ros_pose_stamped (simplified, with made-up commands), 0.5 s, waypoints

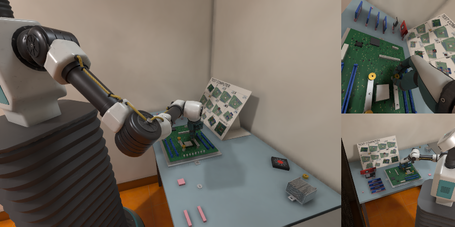R 415 -450 57, 3 1 -100, 98 21 3, 8, tips 14 35 124, 24 58 125, 7 59 125, -10 40 61, -21 39 55. Base. Camera -276 -680 510, 81 42 -41, 43 -90 -6
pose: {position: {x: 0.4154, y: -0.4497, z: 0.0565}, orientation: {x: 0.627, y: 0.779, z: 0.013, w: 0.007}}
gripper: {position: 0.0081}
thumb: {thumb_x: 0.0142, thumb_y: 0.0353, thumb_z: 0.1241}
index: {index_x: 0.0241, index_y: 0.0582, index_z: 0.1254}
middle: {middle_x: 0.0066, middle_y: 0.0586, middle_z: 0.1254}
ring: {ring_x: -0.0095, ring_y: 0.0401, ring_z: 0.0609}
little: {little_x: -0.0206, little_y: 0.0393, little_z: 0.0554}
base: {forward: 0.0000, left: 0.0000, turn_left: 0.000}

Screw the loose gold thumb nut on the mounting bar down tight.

pose: {position: {x: 0.4160, y: -0.4487, z: 0.0571}, orientation: {x: 0.901, y: 0.434, z: 0.006, w: 0.015}}
gripper: {position: 0.0000}
thumb: {thumb_x: 0.0172, thumb_y: 0.0493, thumb_z: 0.1191}
index: {index_x: 0.0222, index_y: 0.0498, index_z: 0.1225}
middle: {middle_x: 0.0060, middle_y: 0.0505, middle_z: 0.1220}
ring: {ring_x: -0.0095, ring_y: 0.0411, ring_z: 0.0569}
little: {little_x: -0.0207, little_y: 0.0398, little_z: 0.0525}
